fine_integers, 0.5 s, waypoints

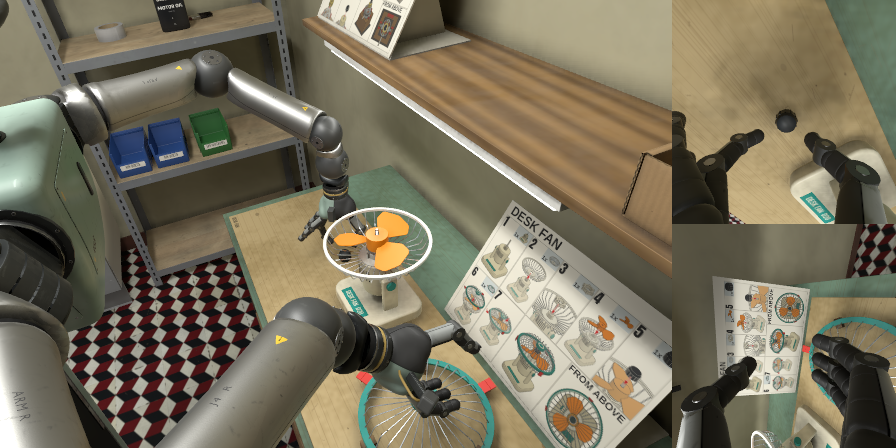R 569 -366 257, 76 -10 -64, -65 -17 -75, 64, tips 0 -41 145, 23 40 147, 0 40 147, -23 40 146. L 604 186 81, 0 -1 -100, 77 -64 1, 46, tips 0 33 145, 23 -102 129, 0 -31 146, -23 -102 129. Base. Camera 310 -695 850, 24 75 -61, 92 -37 -10
56910,-36631,25750,-18567,16454,-9692,6388,0,-4130,14508,2303,4015,14681,0,4028,14688,-2303,3983,14649,60355,18629,8080,28388,13310,4,4564,0,3283,14472,2303,-10216,12892,0,-3051,14610,-2303,-10248,12921,0,0,0

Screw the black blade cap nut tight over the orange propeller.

56894,-36630,25747,-18571,16452,-9695,6419,0,-4167,14510,2303,4043,14721,0,4067,14681,-2303,3969,14644,60625,18560,3975,28379,13291,36,4465,0,3243,14473,2303,-10190,12960,0,-3073,14610,-2303,-10242,12928,-1,1,-3
